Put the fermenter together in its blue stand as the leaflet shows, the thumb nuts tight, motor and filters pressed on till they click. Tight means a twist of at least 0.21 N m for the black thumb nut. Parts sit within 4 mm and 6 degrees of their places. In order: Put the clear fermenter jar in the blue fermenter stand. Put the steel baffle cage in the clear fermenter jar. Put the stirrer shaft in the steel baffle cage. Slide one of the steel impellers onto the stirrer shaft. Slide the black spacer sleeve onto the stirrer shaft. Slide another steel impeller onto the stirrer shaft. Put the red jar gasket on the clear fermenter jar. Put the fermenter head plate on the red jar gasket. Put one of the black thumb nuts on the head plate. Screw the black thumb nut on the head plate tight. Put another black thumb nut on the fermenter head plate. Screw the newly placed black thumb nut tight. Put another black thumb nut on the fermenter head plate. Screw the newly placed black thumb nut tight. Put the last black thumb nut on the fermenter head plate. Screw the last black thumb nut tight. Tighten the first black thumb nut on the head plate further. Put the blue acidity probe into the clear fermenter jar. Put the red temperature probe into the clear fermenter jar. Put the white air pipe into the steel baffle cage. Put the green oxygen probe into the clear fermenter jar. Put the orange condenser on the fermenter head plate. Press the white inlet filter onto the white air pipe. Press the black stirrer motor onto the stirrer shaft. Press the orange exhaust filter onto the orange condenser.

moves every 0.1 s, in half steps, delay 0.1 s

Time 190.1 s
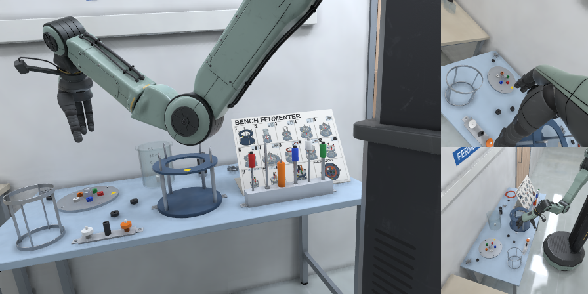C514 R401531444500600500456500590115t519487648i527625649m505626650r484626645e487520397

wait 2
Ri501500500m501500500r500488501
Ri502500500m502500500r500451492
Ri503500500m502500500r502430465
Rm502500500r503440438
Rr504472445
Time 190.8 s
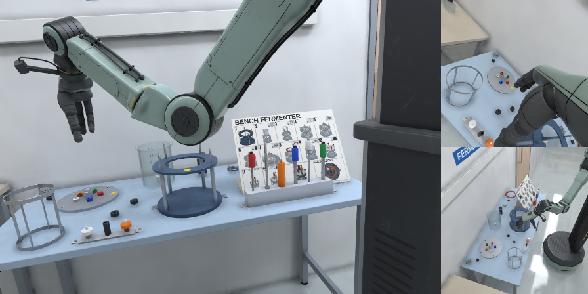C514 R401531444500600500456500590115t519487648i529625649m507626650r483576636e487520397

hold
Rr500500491
Ri500499500
R505498491499502502500t500504501i500494501m500496500
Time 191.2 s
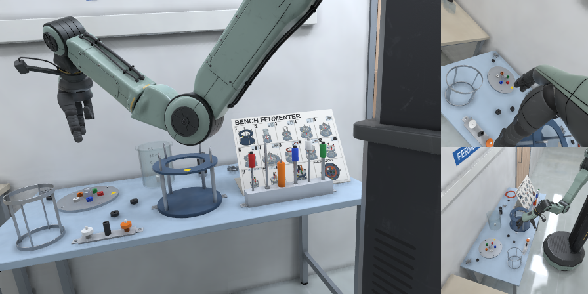C514 R401531444500600500456500590115t519487647i530625649m508626650r487548581e487520397

R514496476498504503500t500507501i500491501m500493500
R522494457497504505500t500510501i500489500m500490500
R528492442494506506500t500510500i500489500m500489500
R534492432494508506500t500510500i500490500m500489500
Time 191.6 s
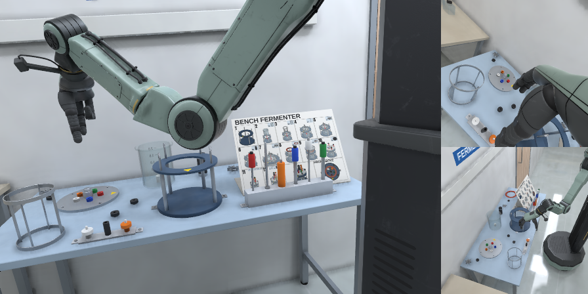C514 R404530439497600499458500591103t520494649i530615650m508619650r487548580e489523394

R538490425493510508500t500510500i500490500m500489500
R537492427493510508500t500511500i500489500m500489500
R535492435493508508500t500511500i500489500m500489500
R528494447494506506500t500511500i501489500m500489500
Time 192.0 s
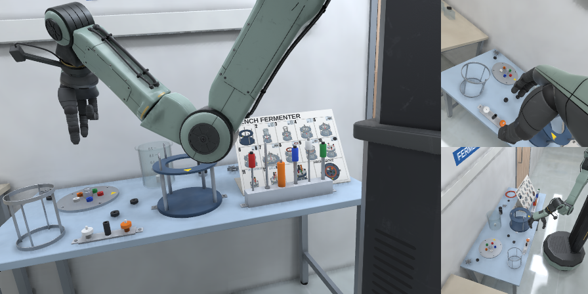C514 R412528423490599495465501594077t520507649i530601650m508605650r487548580e495528387

R519496463496504502500t500510500i500489500m500489500
R510498478497504501500t500510500i500495500m500489500
Rt500509500i500495500m500495500
Rt500502500m500496500
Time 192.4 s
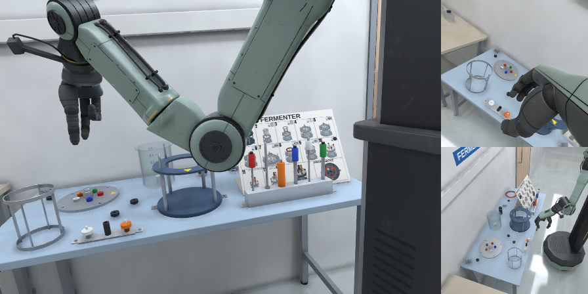C514 R416527415486599493468502595050t520520649i530589650m508590650r487548580e499530383

Rt500503500
Ri500498500m500497500r500500499
Rt500501500i500500499m500499500 B504500500
Rt500501500i500501500 B514500500
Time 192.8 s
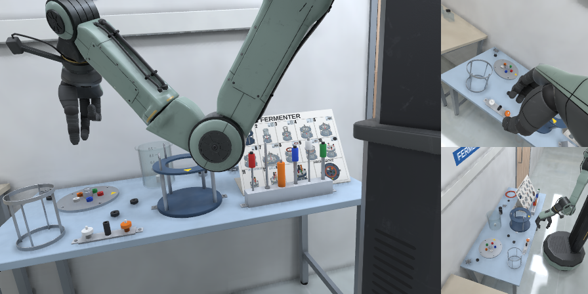C514 R416527415487599493469503595042t520525649i531586650m508586650r487548580e498530383

R499500502i500501500 B527500500
Rr500500501 B538500499
B546500499
B551500499
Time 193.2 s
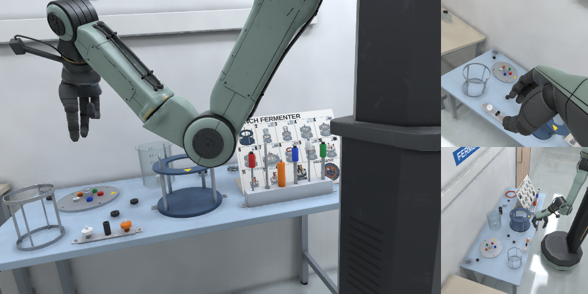C514 R412526424486599493469502595041t520525649i531586650m508586650r487548579e494530393

B551500500
B547500500
B540500500
B530500499
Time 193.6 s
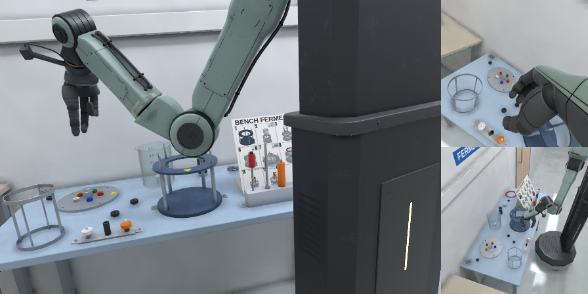C514 R402527444487599492469503595041t520525649i531586650m508586650r487548580e484530413

B517500499
hold
B500500497
B499500493
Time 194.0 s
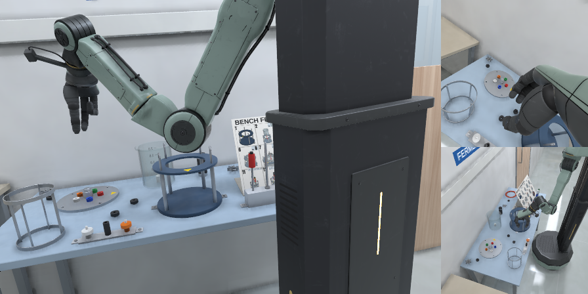C514 R398527453487599492469503595041t520525649i531586650m508586650r487548580e480530420

B499500488
B500500483
B500500479
R502500501 B500500476
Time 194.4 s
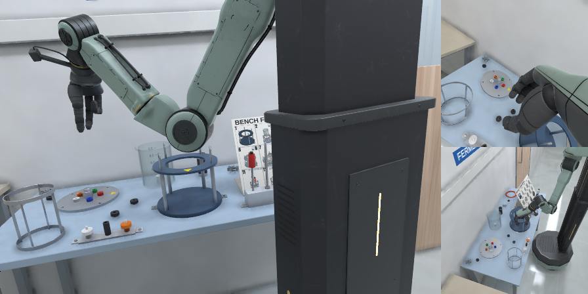C514 R401527457486599493472503596041t520525649i531586650m508586650r487548580e481530422

B500500472
B500500468
B500500465
B500500461
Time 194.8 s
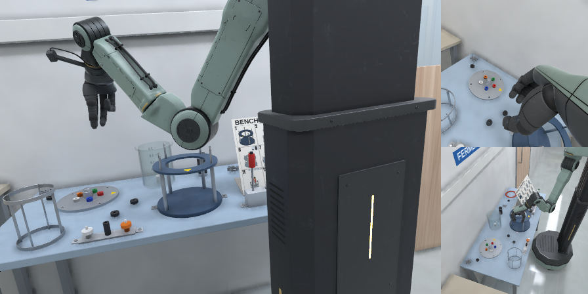C514 R407527468486599494480503598041t520525649i531586650m508586650r487548580e484530427

B500500457
B500500454
B500500452
R502500501 B500500449
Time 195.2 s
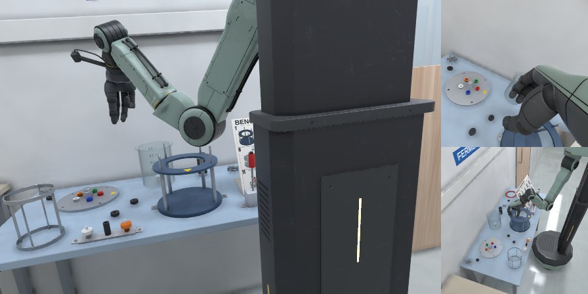C514 R417527485485599496493503600041t520525649i531586650m508586650r487548580e489530434

B500500445
B500500443
B500500441
B500500438
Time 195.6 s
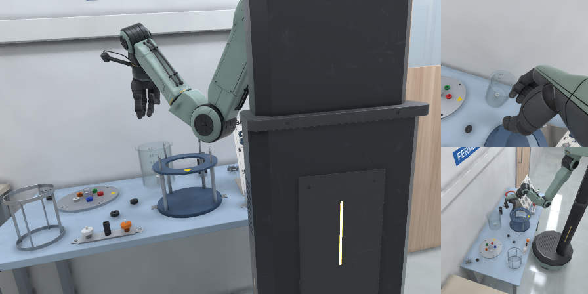C514 R434527505485599499510503599041t520525649i531586650m508586650r487548580e496530442

B500500436
B500500435
B500500434
B500500432
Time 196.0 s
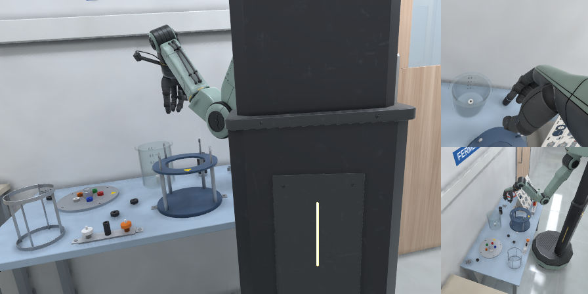C514 R458527523485599502529503596041t520525649i531586650m508586650r487548580e506530450

B500500431
R502500501 B500500430
B500500430
B500500430
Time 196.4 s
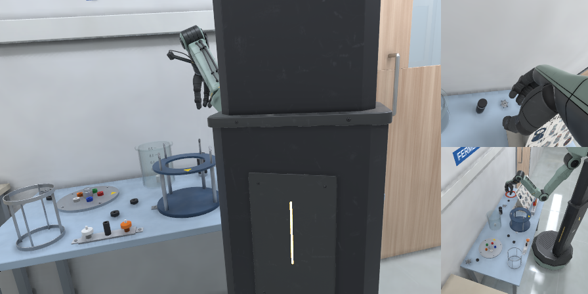C514 R487527538486599505549503587041t520525649i531586650m508586650r487548580e518530456

B500500430
B500500430
B500500430
B500500431
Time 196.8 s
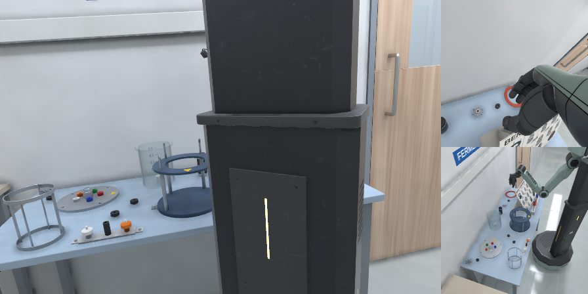C514 R519527546487599508567503574041t520525649i531586650m508586650r487548580e532530459

B500500432
B500500434
B500500436
B500500436
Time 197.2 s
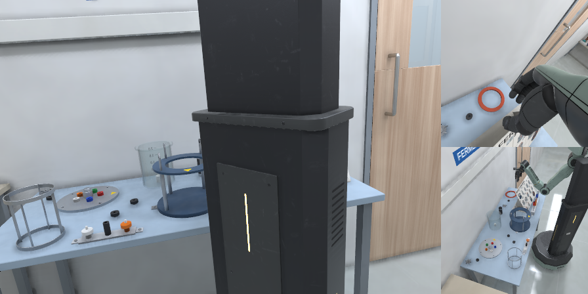C514 R551527547489599510581503559041t520525649i531586650m508586650r487548580e546530459

B500500438
B500500441
B500500444
B500500446
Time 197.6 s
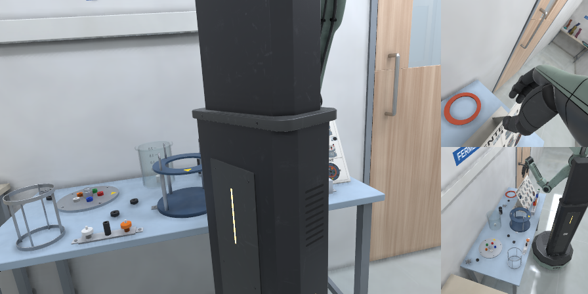C514 R580527542491599512591503542041t520525649i531586650m508586650r487548580e558530457

R497498501 B500500448
B500500451
R500500500 B500500455
B500500458
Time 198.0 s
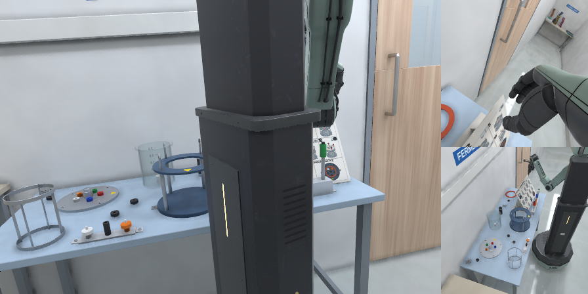C514 R603526534493599514596503527041t520525649i531586650m508586650r487548580e568530454

B500500461
B500500465
B500500468
B500500472
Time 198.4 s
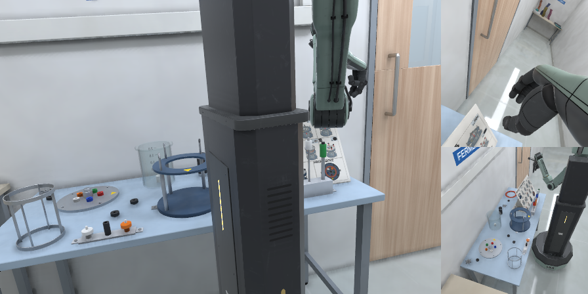C514 R620527525495599514599503515041t520525649i531586650m508586650r487548580e575530450

B500500476
R497500501 B500500481
B500500484
B500500488
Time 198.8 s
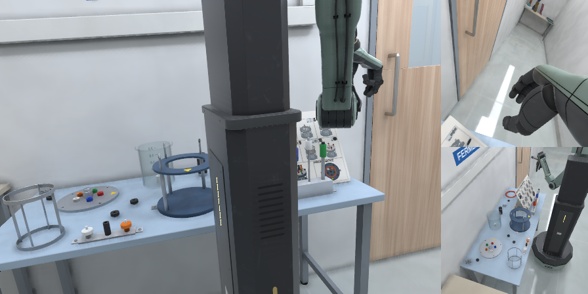C514 R629527519496599515600503507041t520525649i531586650m508586650r487548580e579530447

B500500493
B500500497
B498500499
B493500500
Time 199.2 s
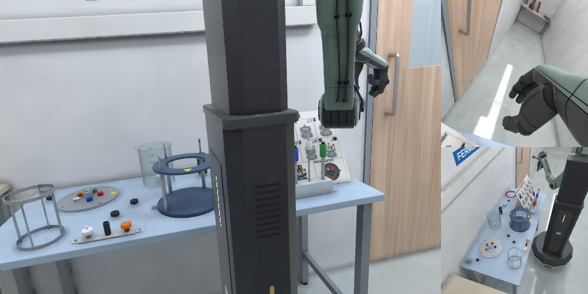C514 R632527516496599515600503505041t520525649i531586650m508586650r487548580e580530446

B486500501
B480500501
B475500500
B469500500
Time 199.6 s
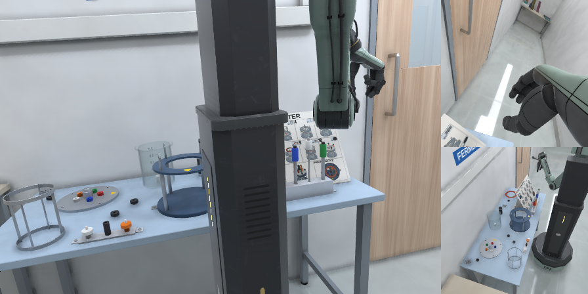C514 R627527516496599515600503505041t520525649i531586650m508586650r487548580e574530445

B464500500
B459500500
B454500500
B450500500
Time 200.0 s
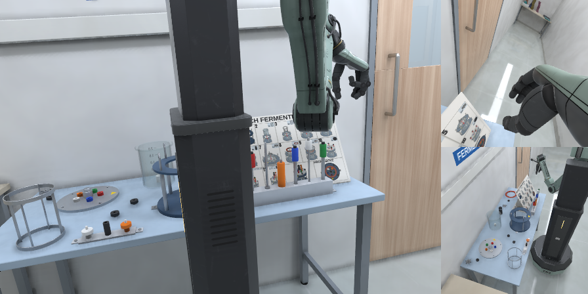C514 R612527513496599515600503505041t520525649i531586650m508586650r487548580e559530442

B447500499
B443500499
B440500500
R497498501 B439500500
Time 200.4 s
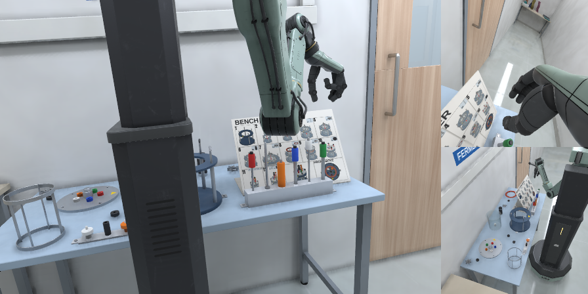C514 R588527508496599515600503505041t520525649i531586650m508586650r487548580e536530438

B437500499
B436500499
B436500500
B437500500
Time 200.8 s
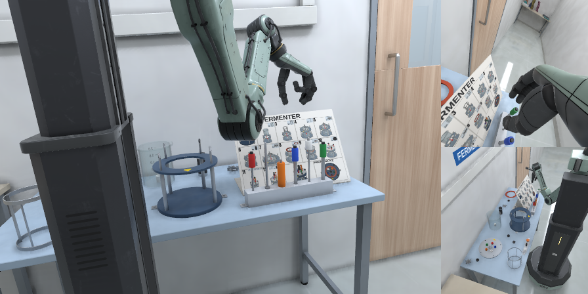C514 R561527503496599515600503505041t520525649i531586650m508586650r487548580e508530433

B437500500
B439500500
B441500500
B443500499
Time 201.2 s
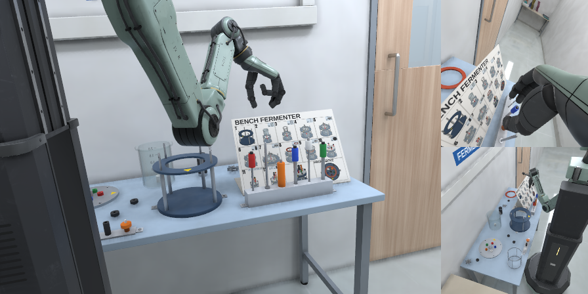C514 R533527498497599515600503505041t520525649i531586650m508586650r487548580e481530428

B446500499
B450500500
B454500500
B459500500
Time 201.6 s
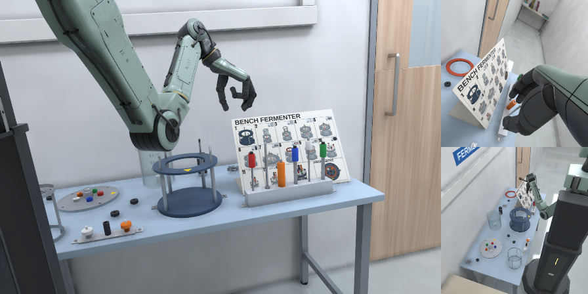C514 R509526494497599515600503504041t520525649i531586650m508586650r487548580e457530423

B464500500
B469500500
B474500500
B480500500
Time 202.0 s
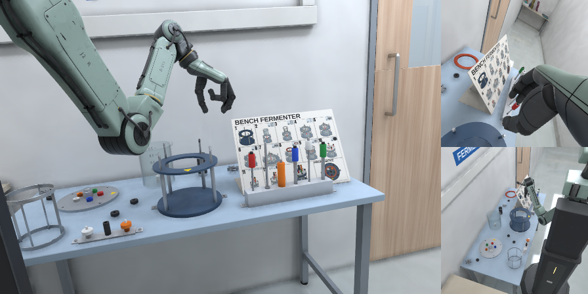C514 R493526491497599515600503504041t520525649i531586650m508586650r487548580e441530420

B486500500
B492500500
hold
hold
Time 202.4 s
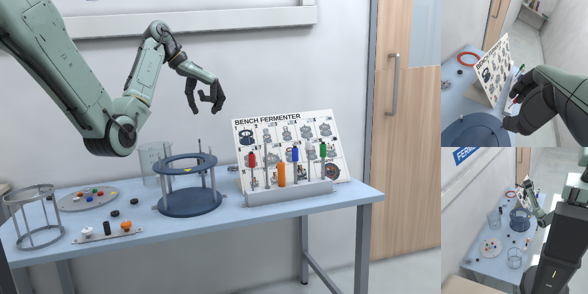C514 R486526489497599515600503504041t520525649i531586650m508586650r487548580e434530419

R488504516503504502500
R471508534507508504500
R455518550505510507500
R448532563501512510500
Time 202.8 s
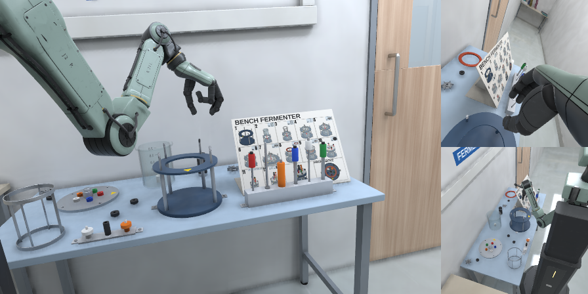C514 R484527493495598517600504501041t520525649i531586650m508586650r487548580e433530420

R447544569498512512500
R447550569497512514500
R448554567494512515500
R449556565493510517500
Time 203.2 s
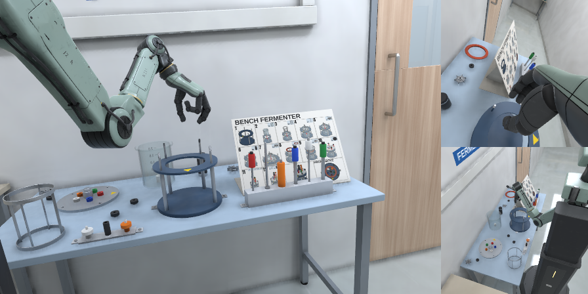C514 R472537508488598517599513492041t520525649i531586650m508586650r487548580e429526428

R448554567493510517500
R447550569495510518500
R446540571495512518500
R445532572497512517500
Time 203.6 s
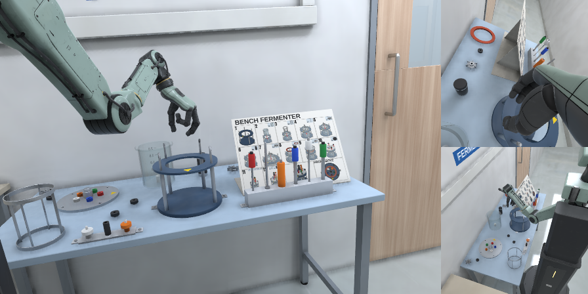C514 R459549523477597512595525482041t520525649i531586650m508586650r487548580e427518439

R446522571498510515500
R449514565498510515500
R459506552501508514500
R471502539501506510500
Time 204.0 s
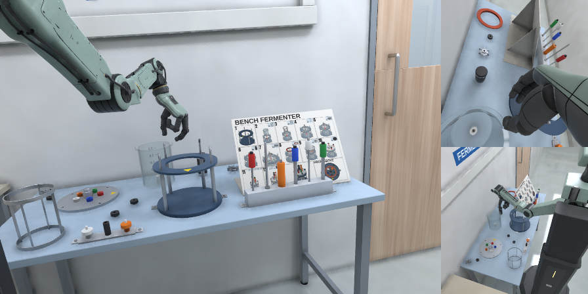C514 R447555538467594511590535473041t520525649i531586650m508586650r487548580e425505452

R485498522
hold
R500500500502500501500
hold
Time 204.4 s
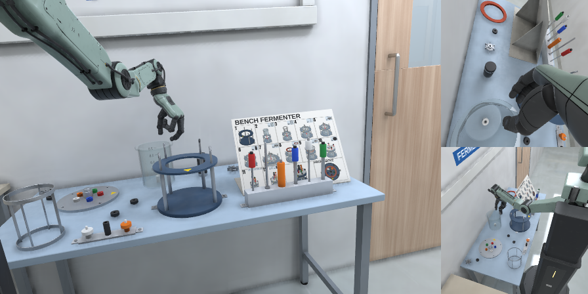C514 R442555543463592512587539471041t520525649i531586650m508586650r487548580e424498456

hold
R503516499
R504538498
R504550498
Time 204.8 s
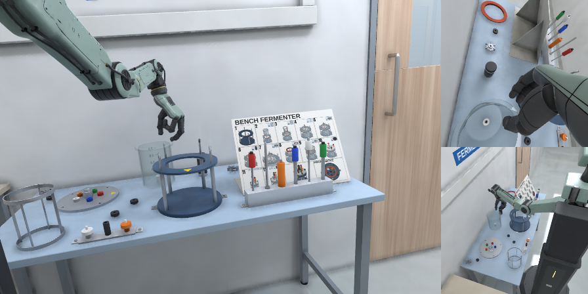C514 R442556543463592512587539471041t520525649i531586650m508586650r487548580e425499456

R501552498
R498544499
R493530501
R495514501
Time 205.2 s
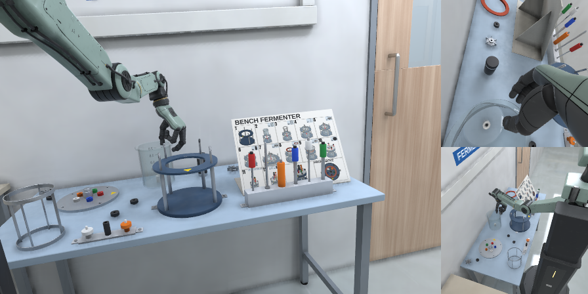C514 R443567543463592512587539471041t520525649i531586650m508586650r487548580e425499456

R497504501
hold
hold
Rt500501500i500499500m500499500
Rt500505500i500496500m500495500
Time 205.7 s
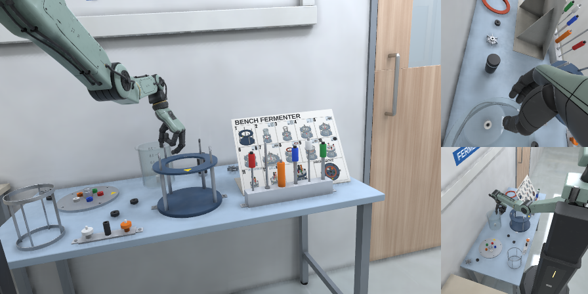C514 R442569543463592512587539471041t520526649i531586650m508586650r487548580e424499456

Ri500495500
Rt500505500i500495500m500495500
Rt500505500i500495500m500495500
Rt500504500i500495500m500495500
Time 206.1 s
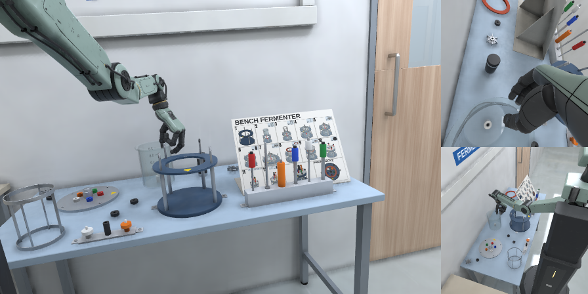C514 R442569543463592512587539471030t520531649i531581650m508580650r487548580e424499456

Rt500505500i500495500m500495500
Rt500504500i500495500m500495500
Rt499505500i500495500m500495500
Rt499505500i500495500m500495500
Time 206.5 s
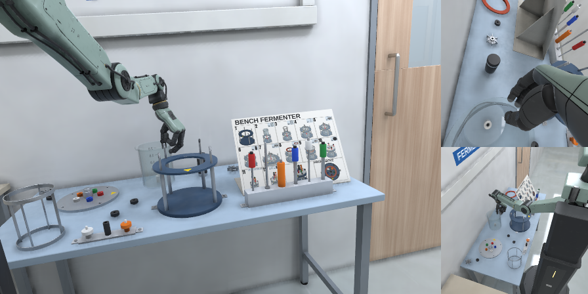C514 R442569543463592512587539471018t520536649i531575650m508574650r487548580e424499456

Rt500505500i500495500m500495500
Rt500505500i500495500m500495500
Rt500505500i500495500m500495500
Rt500505500i500494500m500495500
